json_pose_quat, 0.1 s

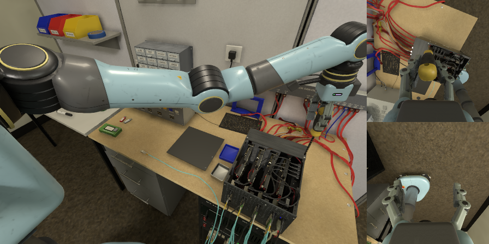R 507 -241 844, -6 0 -100, 0 -100 0, 104. L 541 661 1055, 9 7 -99, 27 -96 -5, 31. Camera 423 132 1419, -42 63 -65, 86 51 -6
{"right": {"position": [0.507, -0.241, 0.844], "rotation": [0.001, 1.000, 0.000, -0.028], "gripper": 0.104}, "left": {"position": [0.541, 0.661, 1.055], "rotation": [0.030, -0.989, -0.134, -0.048], "gripper": 0.031}}

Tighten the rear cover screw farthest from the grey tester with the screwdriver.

{"left": {"position": [0.541, 0.659, 1.054], "rotation": [0.014, -0.923, -0.379, -0.055], "gripper": 0.000}}
